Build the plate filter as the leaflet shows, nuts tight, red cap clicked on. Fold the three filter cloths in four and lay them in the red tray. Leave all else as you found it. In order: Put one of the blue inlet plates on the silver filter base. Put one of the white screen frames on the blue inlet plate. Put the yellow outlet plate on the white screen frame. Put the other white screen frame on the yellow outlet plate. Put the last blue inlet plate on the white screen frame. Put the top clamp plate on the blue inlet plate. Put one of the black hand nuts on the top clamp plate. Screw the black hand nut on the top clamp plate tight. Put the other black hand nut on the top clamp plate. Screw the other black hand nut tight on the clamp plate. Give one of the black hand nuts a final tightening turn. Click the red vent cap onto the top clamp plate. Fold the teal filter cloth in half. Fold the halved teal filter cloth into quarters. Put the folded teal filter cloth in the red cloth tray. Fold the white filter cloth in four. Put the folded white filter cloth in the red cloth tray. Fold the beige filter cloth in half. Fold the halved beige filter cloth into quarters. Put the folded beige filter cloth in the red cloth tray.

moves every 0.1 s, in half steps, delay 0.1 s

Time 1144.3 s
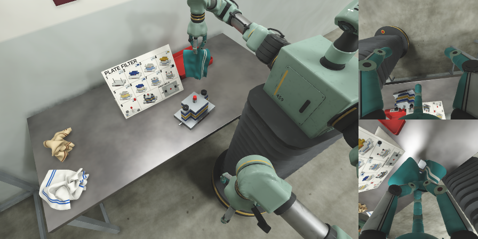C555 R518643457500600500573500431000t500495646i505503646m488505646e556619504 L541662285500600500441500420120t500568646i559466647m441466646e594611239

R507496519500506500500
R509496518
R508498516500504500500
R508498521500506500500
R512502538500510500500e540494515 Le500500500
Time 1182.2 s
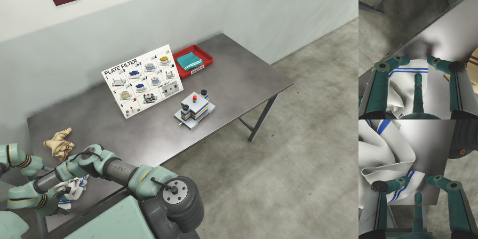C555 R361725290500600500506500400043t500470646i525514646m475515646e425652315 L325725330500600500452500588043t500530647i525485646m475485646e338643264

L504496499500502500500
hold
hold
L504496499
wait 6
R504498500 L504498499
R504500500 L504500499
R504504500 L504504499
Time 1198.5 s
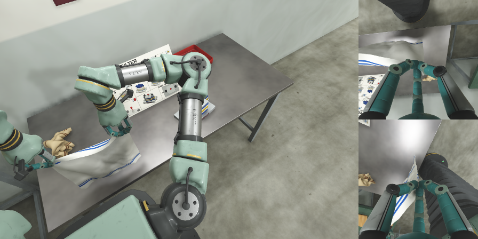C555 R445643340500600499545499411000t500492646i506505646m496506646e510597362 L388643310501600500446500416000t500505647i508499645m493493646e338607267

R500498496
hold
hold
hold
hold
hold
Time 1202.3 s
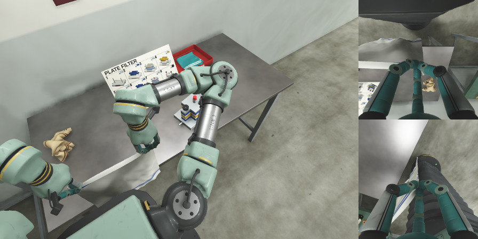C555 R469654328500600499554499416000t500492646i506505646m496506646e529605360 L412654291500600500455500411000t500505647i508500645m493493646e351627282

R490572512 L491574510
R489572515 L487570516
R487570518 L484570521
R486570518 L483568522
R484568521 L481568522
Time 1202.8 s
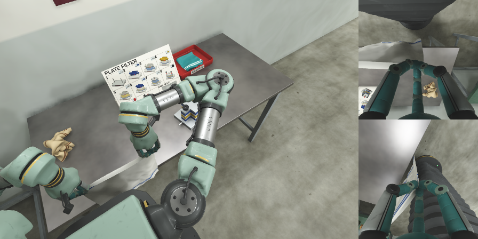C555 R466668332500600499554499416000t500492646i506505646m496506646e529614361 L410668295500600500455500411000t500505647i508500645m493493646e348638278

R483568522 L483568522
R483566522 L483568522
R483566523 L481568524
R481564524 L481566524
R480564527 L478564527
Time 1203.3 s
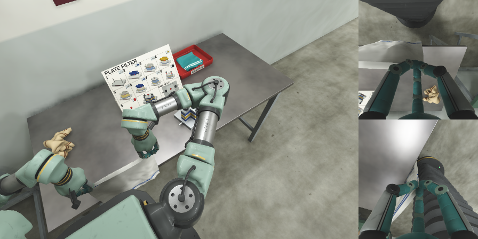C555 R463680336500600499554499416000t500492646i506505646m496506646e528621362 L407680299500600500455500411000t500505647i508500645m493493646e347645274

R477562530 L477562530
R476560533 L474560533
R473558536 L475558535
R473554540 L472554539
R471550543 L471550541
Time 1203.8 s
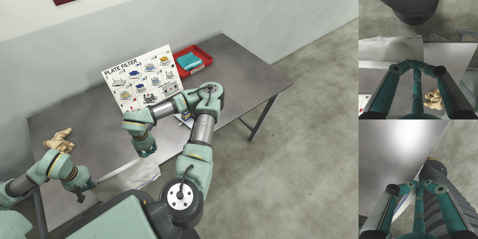C555 R458694344500600499554499416000t500492646i506505646m496506646e525629362 L402694307500600500455500411000t500505647i508500645m493493646e346653269

R468544546 L468546544
R467540549 L465542548
R464538552 L464538552
R462534553 L463534555
R461528555 L463528555
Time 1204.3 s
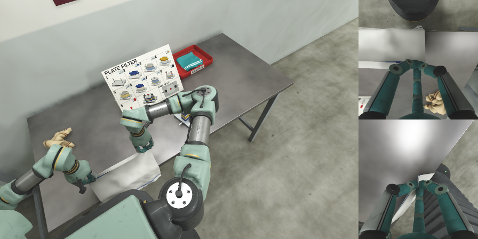C555 R452703354500600499554499416000t500492646i506504646m496506646e520633363 L395703317500600500455500411000t500505647i508500645m493493646e346656268

R461524555 L461524555
R462520557 L459520556
R460518558 L460518558
R458514559 L458516559
R459512561 L459514561e514484525
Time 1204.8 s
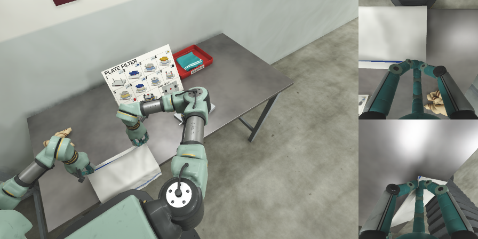C555 R444708366500600499554499416000t500492646i506504646m496506646e513635364 L387707328500600499455500411000t500505647i508500645m493493646e349656270

R459510561 L457510561e513474529
R459508561 L459508561
R459504561 L459504561
R459502561 L458504559e524476536
R459502561 L458502559e526468539
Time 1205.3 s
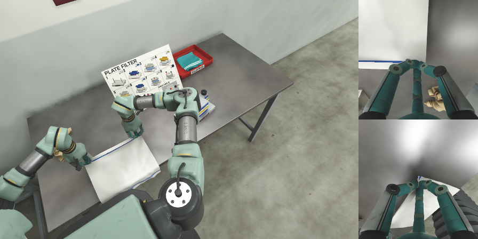C555 R436710378500600498554498416000t500492646i506505646m496506646e503636365 L379710341500600499455500411000t500505647i508500645m493493646e352652276

R459500561 L458502559e531470542
R458500559 L459500561
R459500561 L459500561
R459500561 L459498561
R461498560 L459498561
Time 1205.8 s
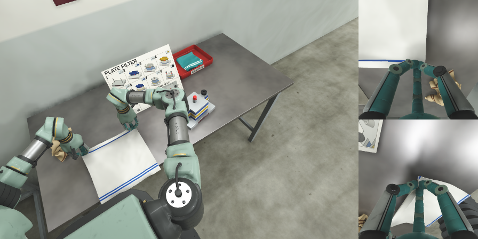C555 R429710389500600498554498416000t500492646i506504646m496506646e494636364 L372711352500600499455500411000t500505647i508500645m493493646e356647282

R463498555 L462498553
R468496546 L467496547
R475496535 L475498535
R481496524 L481496524
R488496513
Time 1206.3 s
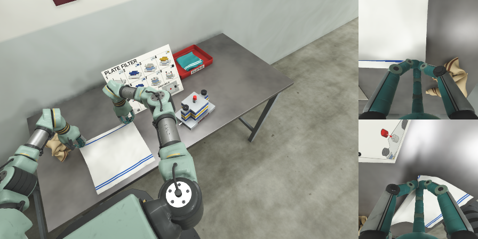C555 R422711400500600498554498416000t500492646i506504646m496506646e479636362 L365711363501600499455500411000t500505647i508500645m493493646e371642293

R493496505503498501500
hold
L499496492
R500496496502500499500
hold
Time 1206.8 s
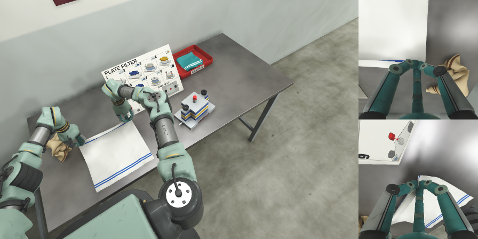C555 R421711401500600499555499416000t500492646i506504646m496506646e478636362 L364711365500600500455500411000t500505647i508500645m493493646e374641295

hold
hold
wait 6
R505492490 L506492487
R509486484 L509486479
R517478477 L515478471
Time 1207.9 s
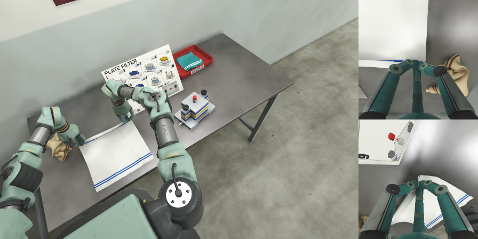C555 R421710401500600500555500416000t500492646i506504646m496506646e479636362 L364710364500600500455500411000t500505647i508500645m493493646e372641294

R522472468 L518472463
R526470460 L524470457
R530470454 L528470451
R531474452 L531474447
R532476449 L531476446
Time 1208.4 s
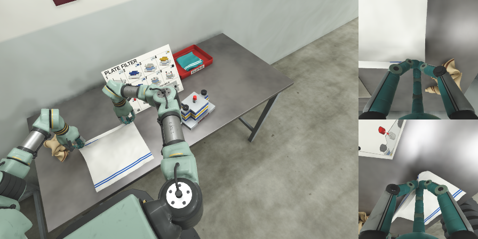C555 R426706394500600500555500416000t500492646i506504646m496506646e489632364 L369705357500600500455500411000t500505647i508500645m494493646e360642286

R533480447 L533480445
R533482447 L533482445
R535486446 L533486445
R534488444 L533488445
R534492444 L533492445
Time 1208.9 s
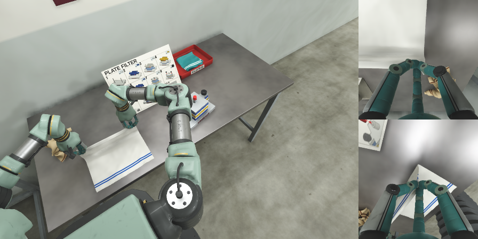C555 R432703384500600500555500416000t500492646i506504646m496506646e499631365 L375703347500600500455500411000t500505647i508500645m494493646e352643280

R534496444 L533496445
R534502444 L534502444
R534506444 L534506444
R533510447 L534512444
R533514447 L533514447
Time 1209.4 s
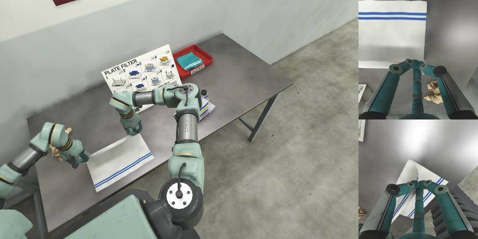C555 R439703374500600500555500416000t500492646i506504646m496506646e508631365 L382703337500600500455500411000t500505647i508500645m494493646e348646274

R532518449 L531518447
R531520447 L532520449
R530524450 L528524451
R529528453 L529528453
R528534455 L527534453
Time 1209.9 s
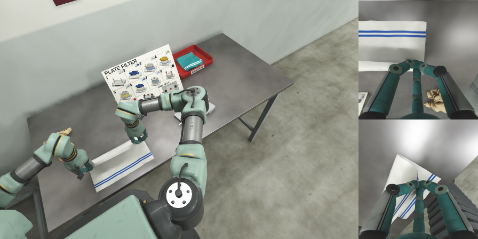C555 R445708365500600500555500416000t500492646i506504646m496506646e514635364 L388708327500600500455500411000t500505647i508500645m494493646e346651270

R526538456 L526538456
R525540458 L525540458
R524540461 L524540461
R521538466 L521538464
R518534469 L516534470
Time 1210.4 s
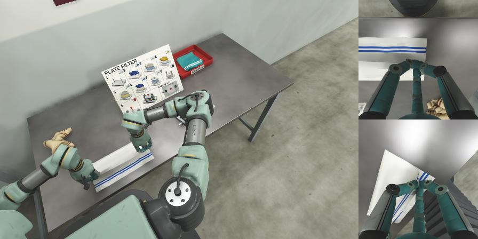C555 R450716357500600500555500416000t500492646i506504646m496506646e518640362 L393716320500600500455500411000t500505647i508500645m494493646e346658267

R512526476 L512528476
R508520482 L509520484
R505510490 L507512489
hold
hold
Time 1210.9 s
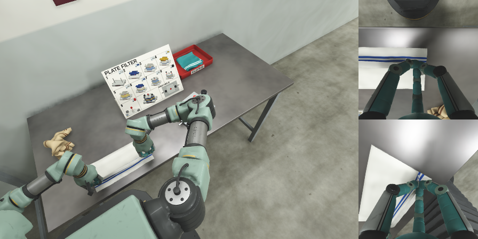C555 R452720354500600500555500416000t500492646i506504646m496506646e519642362 L395720317500600500455500411000t500505647i508500645m494493646e347661265

hold
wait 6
R503504492507500506500 L502502493505506502500
R506508487514500510500 L506508487509514507500
R511512483520500514500 L508512482514520510500e499514487
R510512481523500515500 L510514481515522511500
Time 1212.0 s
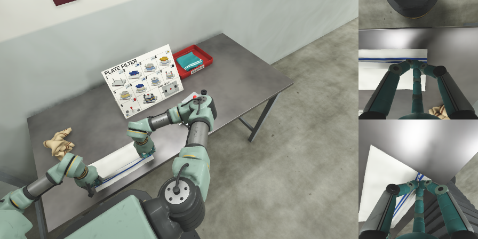C555 R452722353496600505555506416000t500492646i506504646m496506646e521644361 L395721316498600504450502413000t500505647i508500645m494493646e347662264

R510512481523500515500 L508512482515522511500
R508510482523500515500 L507512485512520510500
R508508486519500512500 L507510485510518509500
R505504490517500511500 L505506490509514507500e498494501
R503502492 L503502492
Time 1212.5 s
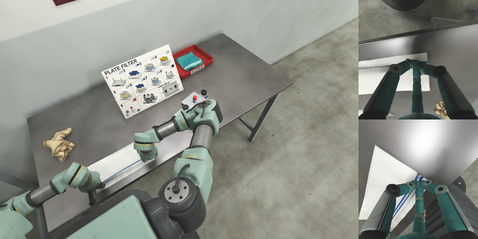C555 R454724351487597519553523418000t500491646i506504646m496506646e526647359 L397724314492599513439505421000t500505647i508500645m494493646e347663262

L500498496503504503500
hold
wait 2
R500496496t500526481i468481469m531479468 L500498496t500472479i468515471m530521470
R502496493t500507492i487492487m511490487 L503496492t500493492i486504489m512511488
R506494487t500484500i512506499m485505499 L506496487t500518499i511490500m487496499
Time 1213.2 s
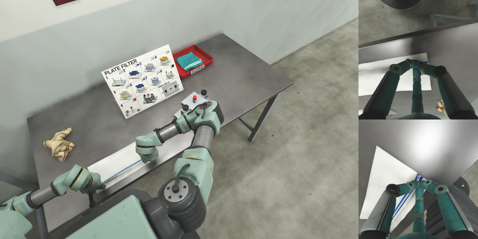C555 R454724351486597521553525419000t500491646i506504646m496506646e527647358 L397724314491599514437505422000t500505647i508500645m494493646e346662263

R510494481t500476501i522512501m476511501 L510494481t500524500i521484502m478491501e499494503
R513492478t500474502i526515502m472514502 L513494478t500524500i524482503m476489502e497492503
R514490475t500486501i517510502m483509502 L514490475t500517500i516488502m484492502e496488506
R514488475t500497500i506504500m493504500 L514486475500506500500t500507500i506495500m494497500
R512482476497500499500m499500500 L513482478498510501500i500499500
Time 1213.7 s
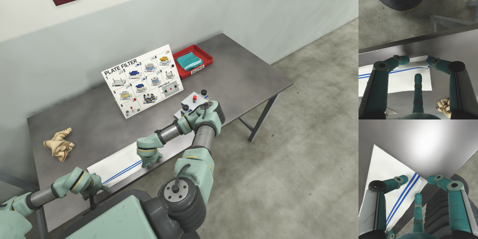C555 R456723348486597521553526419053t500465646i529517646m471517646e528647358 L399723310491599514437505422051t500532646i529483647m471483647e346661263

R509470484492500497500i499499500 L509470484494516500500m501500500
R503456490488500492500 L505458490490518497500
R496442501483500489500 L498442501487522494500
R490430512480500486500m501500500 L491430510485522493500
R484422521477500485500e474440521 L484422521484524491500
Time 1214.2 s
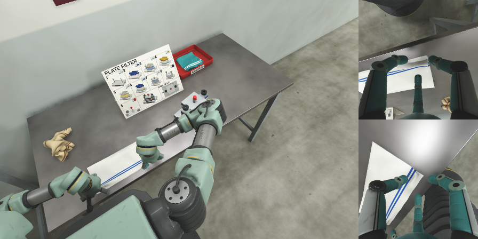C555 R458718345489598516554520418051t500467646i529516646m471517646e528644359 L400718308493599511430503429051t500533646i529483647m471483647e345657265

R480420527477500483500 L482420526484522491500
R480430525480500486500 L482432526486518490500
R483446522483500489500 L484448521489514493500
R490466512489500493500 L490468512
hold
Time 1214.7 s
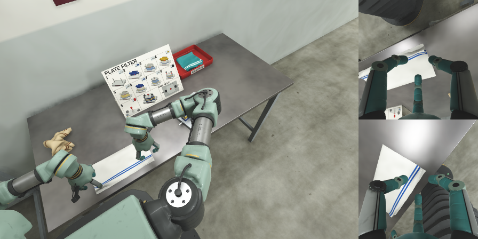C555 R454704350499600501555502416050t500467646i529516646m471517646e523633362 L397704313500600501421500439051t500533646i529483647m471483647e342645269

hold
hold
hold
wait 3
R497498499 L497498497
hold
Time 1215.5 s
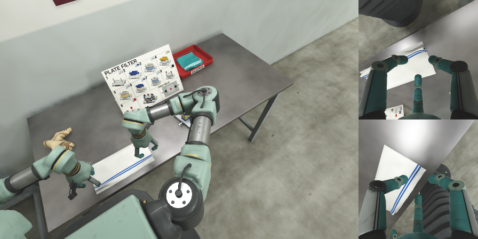C555 R454703351500600500555500416050t500467646i529516646m471517646e523632362 L397703314500600500420500440051t500533646i529483647m471483647e342644269

hold
L499498498
hold
hold
R500496496
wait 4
Rt500516501i491495502m483510501
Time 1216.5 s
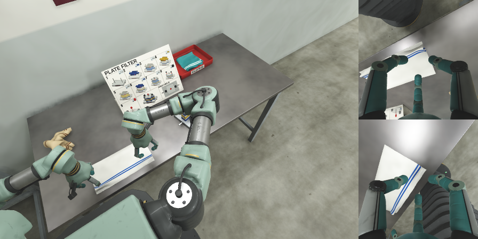C555 R454703351500600500555500416050t500467646i529516646m471517646e522632363 L397703314500600500420500440051t500533646i529483647m471483647e342644269

Rt500512503m482510501
Rt500514501i491495502m482510500
Rt500513499i489494500m489506499
Rt500511498i488493498
Ri490494498
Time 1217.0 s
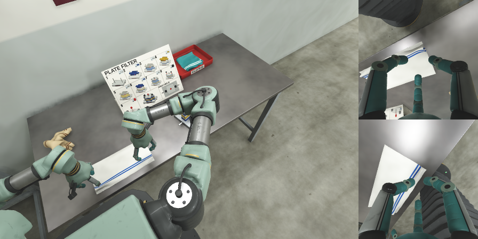C555 R454703351500600500555500416042t500488647i515509648m451528647e522632363 L397703314500600500420500440051t500533646i529483647m471483647e342644269

hold
hold
hold
R488498496500504500500 L489492493499506498500t500509500i508496500m492496500
R474498495500510500500 L477486491499512498500t500517500i515492500m485492500
R457500493500516500500 L459476488500522500500t500524500i521488500m479488500
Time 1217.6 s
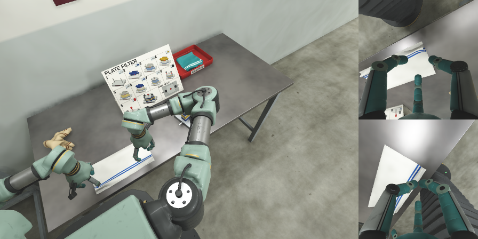C555 R453703351500600500554500416036t500490647i509505647m450529646e521633363 L396702313500600500419500441058t500538647i532482647m468482647e341643268

R441502492500522500500 L444468487500530500500t500526500i524486500m476486500
R430506490502528499500 L432462483500538500500t500519500m482489500
R426510490502532499500 L429460482500544500500
R427514489502534499500 L432460483500546500500
R429518488500534500500 L439462485500548500500
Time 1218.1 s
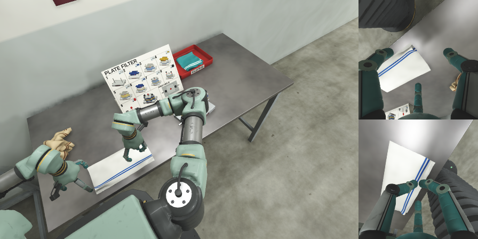C555 R441704350500600500539500408036t500490647i509505647m450529646e508636364 L385697311500600500408500460118t500567647i558467647m442466647e334635261

R436522488500534500500 L446464488500548500500
R442526488500534500500 L453464490500548500500
R448532488502530499500 L459468492500548500500
R453542488500528500500 L461470493500548500500
R459554488500524500500 L464472495500548500500
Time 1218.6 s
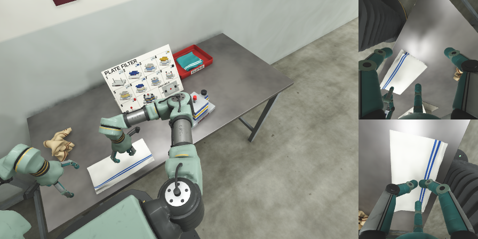C555 R430709348501600500520500402036t500490647i509505647m450529646e498641363 L375691309500600500401500489119t500568647i558466647m442466647e330629255

R464562490501522502500 L469474497500546500500
R475562490501516502500 L476476498500542500500
R486554492 L482482498501536502500
R494544496 L489486500501530502500
R499532496 L496490500500522500500
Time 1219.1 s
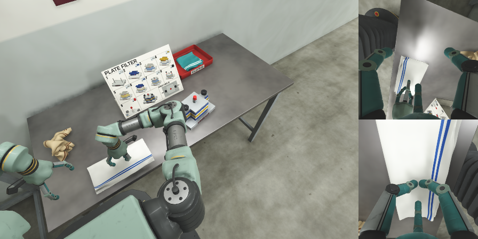C555 R423720347500600499506499400036t500490647i509505647m450529646e491650361 L369686309500600499402500519119t500568647i558466647m442466647e328623252

R501524497 L497492499500514500500
R501516497
R502510499
R501508497
R501506497
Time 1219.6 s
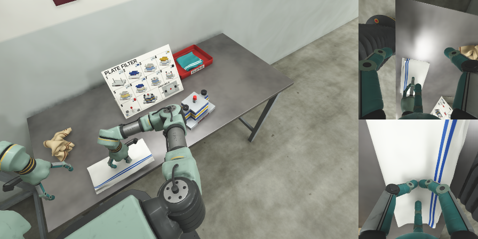C555 R423726346500600500506500400036t500490647i509505647m450529646e491653359 L368685309500600500404500529119t500568647i558466647m442466647e328621252

R501504497
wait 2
L502498499
hold
L504498500
hold
L504498500
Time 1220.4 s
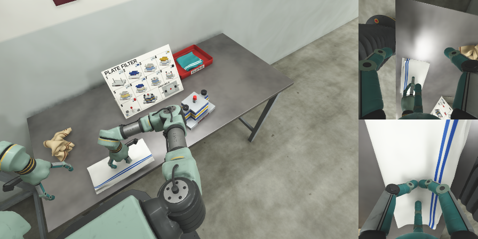C555 R423726346500600500506500400036t500491647i509505647m450529646e491654359 L368685309500600500404500529119t500568647i558466647m442466647e328621252

hold
hold
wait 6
Rm506496500
Rm517490500
hold
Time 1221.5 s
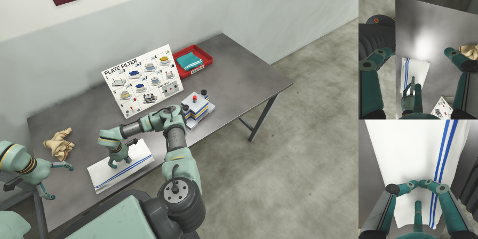C555 R423726346500600500506500400032t500491647i509505647m455526647e491654359 L368685309500600500404500529119t500568647i558466647m442466647e328621252

Rm516491500
hold
hold
hold
hold
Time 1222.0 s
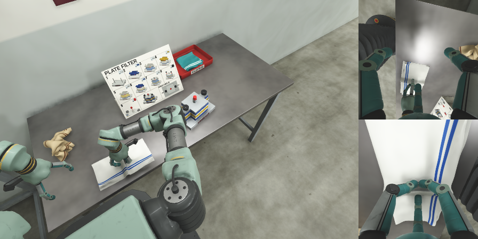C555 R423726346500600500506500400020t500491647i509505647m470517647e491654359 L368685309500600500404500529119t500568647i558466647m442466647e328621252

hold
Rm505497500
Rm509495502
hold
Rm509495502
Rm509495501
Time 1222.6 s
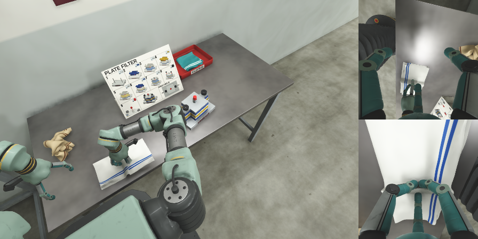C555 R423726346500600500506500400015t500490647i509505647m477513648e491654359 L368685309500600500404500529119t500568647i558466647m442466647e328621252

Rm510495500
Rm511494499
Rm510495498
Ri499501500
hold
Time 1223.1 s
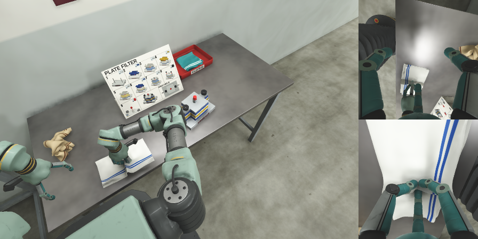C555 R423726346499600500506500400008t500490647i510504647m487507648e491654359 L368685309500600500404500529119t500568647i558466647m442466647e328621252

hold
Rt500506500i494499500m504498498
hold
Rt500507499i494498499
Rt500508499i493498499
R504506499t500503499i493498499m504498498
Rt500503498i494498499
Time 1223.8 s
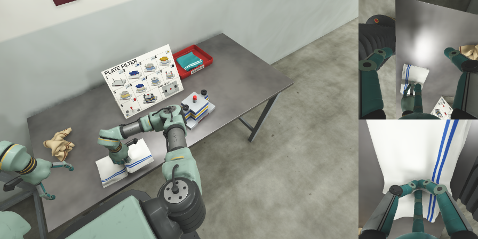C555 R423726346500600500506500400004t500494649i507503648m486508649e491653359 L368685309500600500404500529119t500568647i558466647m442466647e328621252

Rt500516490i482490487m520488488
Rt500528482i469483473m533481475
Rt500535473i462478458m541477461
Ri462478459m539477462
Rm539477463
Ri462478460
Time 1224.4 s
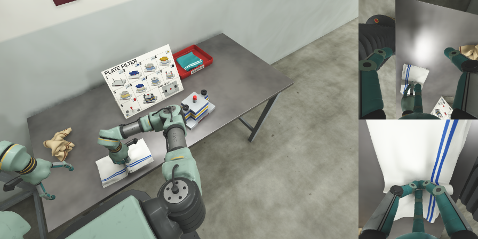C555 R423726346500600500506500400000t500495647i505503647m489507647e491653359 L368685309500600500404500529119t500568647i558466647m442466647e328621252

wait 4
R503500497
R503494497
R503486497
R504478499
R504470499
R502466499
R501460497
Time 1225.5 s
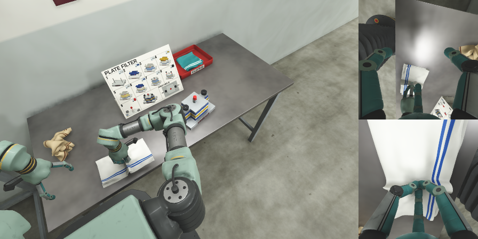C555 R423723346500600500506500400000t500495647i505503647m490507647e491651360 L368685310500600499404500529119t500568647i558466647m442466647e328621252

R501456497
R501452497
R502448499
R502446499
R502446499
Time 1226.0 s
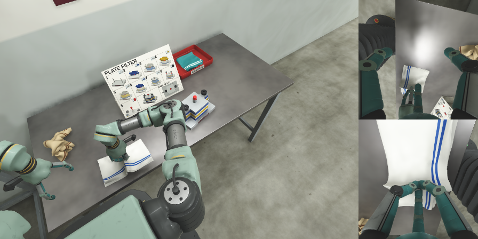C555 R423715346500600500506500400000t500495647i505503647m490507647e491646362 L368685309500600500404500529119t500568647i558466647m442466647e328621252

R502446499
R501450497
R501462497
hold
hold
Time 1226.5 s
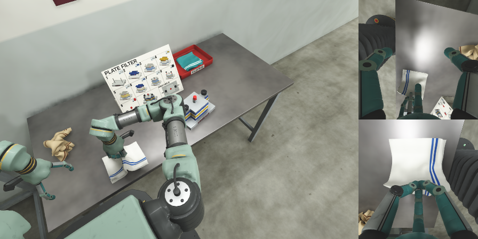C555 R423706346500600500506500400000t500495647i505503647m490507647e491642363 L368685309500600500404500529119t500568647i558466647m442466647e328621252

hold
hold
hold
hold
R502498499
R504498499
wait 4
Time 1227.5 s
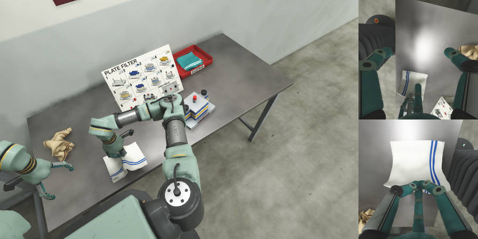C555 R423705346500600500506500400000t500495647i505503647m490507647e491641363 L368685309500600500404500529119t500568647i558466647m442466647e328621252

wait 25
R502488499
R502478499
R502462499
R501452497
R501440497
R501434497
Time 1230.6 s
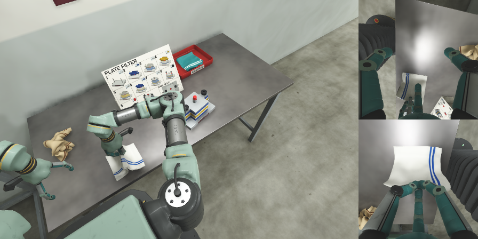C555 R423699346500600500506500400000t500495647i505503647m490507647e492637364 L368685310500600499404500529119t500568647i558466647m442466647e328621252

R501430497
R501428497
R501428497
R502428499
R503428501
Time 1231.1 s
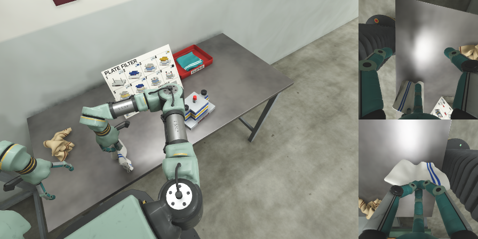C555 R423686346500600500506500400000t500495647i505503647m490507647e491629365 L368685309500600500404500529119t500568647i558466647m442466647e328621252

R503428503
R507428506499502498500
R510428509
R514428514
R515430516500500500500
